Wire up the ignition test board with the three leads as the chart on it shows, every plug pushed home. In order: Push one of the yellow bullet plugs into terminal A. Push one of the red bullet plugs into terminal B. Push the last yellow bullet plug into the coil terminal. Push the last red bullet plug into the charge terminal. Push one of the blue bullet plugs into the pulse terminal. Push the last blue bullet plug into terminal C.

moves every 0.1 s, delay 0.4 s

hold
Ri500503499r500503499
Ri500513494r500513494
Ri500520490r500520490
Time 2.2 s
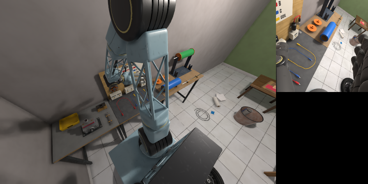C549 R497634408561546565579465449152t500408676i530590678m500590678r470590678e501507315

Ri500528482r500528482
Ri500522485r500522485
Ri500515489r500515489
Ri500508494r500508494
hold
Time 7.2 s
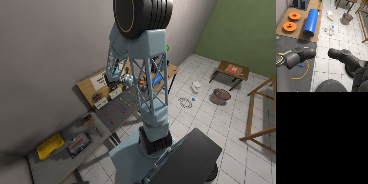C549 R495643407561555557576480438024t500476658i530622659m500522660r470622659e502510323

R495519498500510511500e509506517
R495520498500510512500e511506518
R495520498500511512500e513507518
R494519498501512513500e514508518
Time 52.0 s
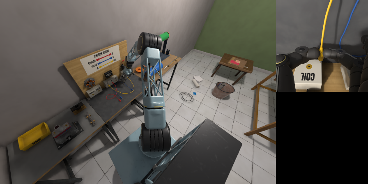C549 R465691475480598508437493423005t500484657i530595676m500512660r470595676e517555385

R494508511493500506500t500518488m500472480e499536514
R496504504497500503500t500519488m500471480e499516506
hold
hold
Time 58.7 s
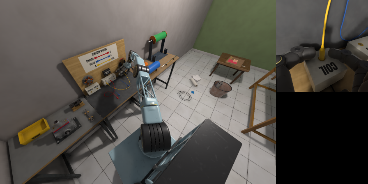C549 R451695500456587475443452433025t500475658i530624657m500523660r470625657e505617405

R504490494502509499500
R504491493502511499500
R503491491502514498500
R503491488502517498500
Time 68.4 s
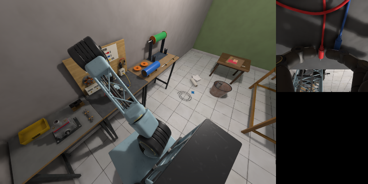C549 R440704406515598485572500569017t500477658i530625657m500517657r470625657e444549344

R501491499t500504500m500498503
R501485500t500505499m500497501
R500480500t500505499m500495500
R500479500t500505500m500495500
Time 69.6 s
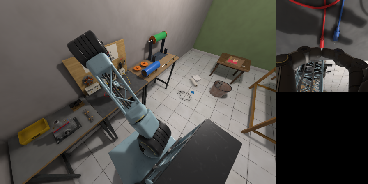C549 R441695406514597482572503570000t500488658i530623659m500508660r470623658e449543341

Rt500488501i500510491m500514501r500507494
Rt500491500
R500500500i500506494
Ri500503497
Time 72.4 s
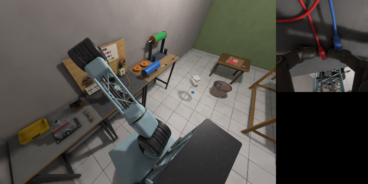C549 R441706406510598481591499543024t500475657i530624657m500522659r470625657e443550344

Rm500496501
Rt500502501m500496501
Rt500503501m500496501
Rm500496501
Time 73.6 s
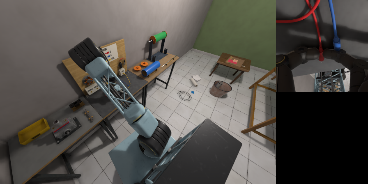C549 R441706406510598481591499542005t500483655i530627655m500511658r470620661e444550345

R500480499t500514492i500492506m500474482r500492505
R500480500t500511494i500492506m500479486r500494504
R500486500t500508496i500492506m500483490r500492505
Rt500505498i500492505m500487493r500493504
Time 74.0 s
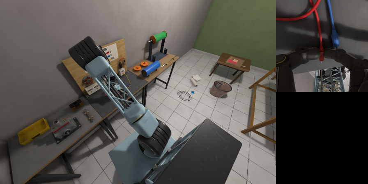C549 R441703405508597479591501543004t500484656i530621660m500512659r470612668e445549344

Ri500492505m500487492r500498501
Rt500506497i500492505
Ri500492505r500501499
Ri500492504
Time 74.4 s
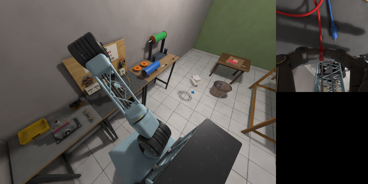C549 R441697405508597479590502543004t500484656i530612666m500512659r470603673e448545342

Ri500491504
Ri500493504r500498501
hold
hold
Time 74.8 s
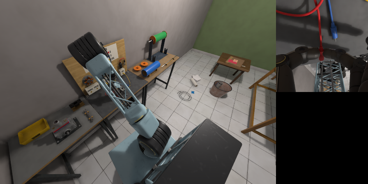C549 R441697405508597478590502543005t500484657i530603672m500512660r470601674e448545342

hold
hold
hold
hold
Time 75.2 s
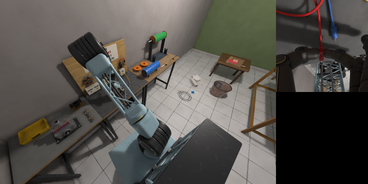C549 R441697405508597478590502543005t500484657i530596676m500512660r470600675e448545342

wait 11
R498495500500494500500
R495490500501488500500
R490484499501480500500
R488482499501474500500t500508496m500484489r500499500
R486481500502470500500t500510495m500481487
R485482499502469500500t500512493m500478484r500499500
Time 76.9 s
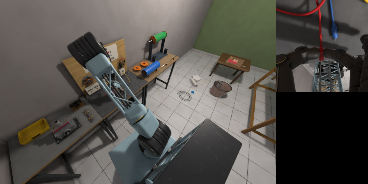C549 R441696405509597479588502548005t500484657i530595677m500512660r470599675e448544342

R484485499502469500500t500513492m500476482r500498501
R484487499502470500500t500515491m500473480r500497501
R483490499502470500500t500516491m500472479
R483492499503470500500t500518490m500471478
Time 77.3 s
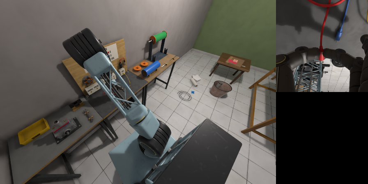C549 R436688405515598486564501577005t500484657i530595677m500511659r470598675e449540337

R482495499503469500500
R483497499503469501500
R482498499503470501500
R482499500503470502500
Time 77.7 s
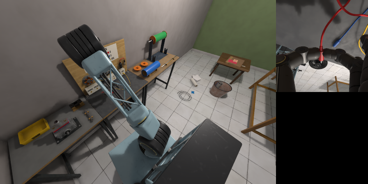C549 R429683405519598496525499597004t500484656i530595677m500511659r470595676e450536332

R481501499502469502500
R482502499502470502500
R482502500502470503500
R482501500502470503500
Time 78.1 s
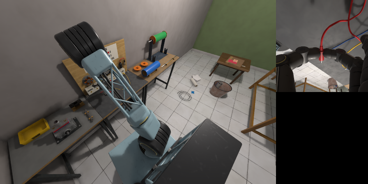C549 R421682405517598508481495598004t500485657i530595677m500512660r470595676e451533328

R483501500502469503500
R482501499501470503500
R482501499500470504500
R483501500500470504500
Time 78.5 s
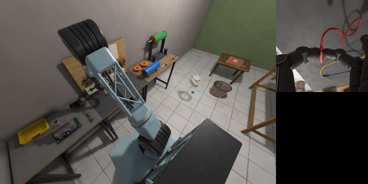C549 R414683405508598517440491580004t500485657i530595677m500512660r470595676e455531329

R484501500500470504500
R482502500500469504500
R482502500499469504500
R483502501499470503500t500517491m500470477
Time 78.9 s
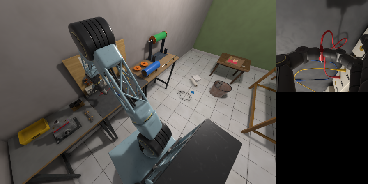C549 R406683405496598518412487546004t500485657i530595677m500512660r470595676e461530334

R483502501498470503500
R481503501498469503500
R481506502497469504500
R480508502497470504500
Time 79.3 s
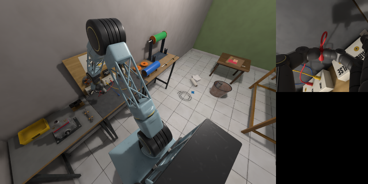C549 R398684405484598513401483504004t500485657i530595677m500512660r470595676e469531344

R478512502497471504500
R477517503497473503500
R479520503497479503500
R483518503497485503500
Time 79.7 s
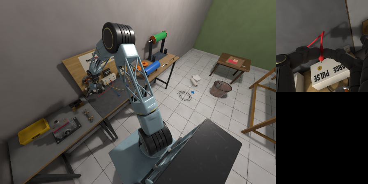C549 R390686405477597502410479461004t500485657i530595677m500512660r470595676e477538359

R490511501
R497504501500498501500
Rt500515491m500471477r500499500
Rt500512493i500498501m500475482r500496502
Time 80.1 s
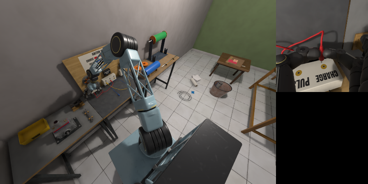C549 R382692405475596490428474436004t500485657i530595677m500512660r470595676e480552374

Rt500509496i500496501m500480486r500493503
R499500501499500500500t500506497i500497501m500484489r500496502
R497500503499499499500i500499500r500500499
R496500505498499498500i500502499r500503499
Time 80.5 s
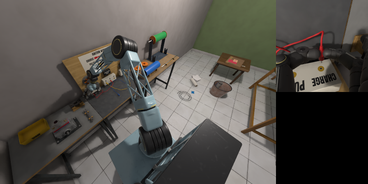C549 R379694406474596487433472431004t500485657i530595677m500512660r470594676e480557377

R495500505498499498500
R495500505i500502499r500503499
R495500505499500499500
R495499505
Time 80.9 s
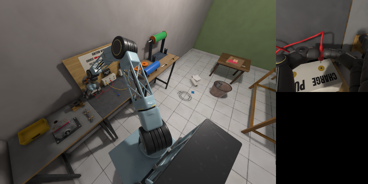C549 R378695406474596486433472431004t500484658i530591678m500511660r470589678e480558378

R495499505
R495500504
R495500504
R495500504
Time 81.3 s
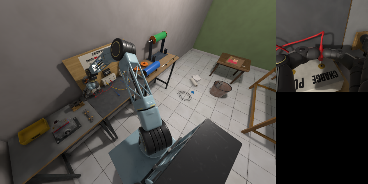C549 R376695408477596484433472431004t500484658i530593677m500511660r470593677e478561379

R495500504
R495500505t500509495i500501500m500482488r500501500
R496500504t500511494m500480486
Rt500513493m500477484
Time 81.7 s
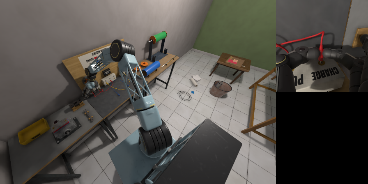C549 R374694410477596484433472431004t500484658i530594677m500511660r470593677e476563380

Rt500515491m500474481
Rt500517490m500472478
Rt500518489m500471476
hold
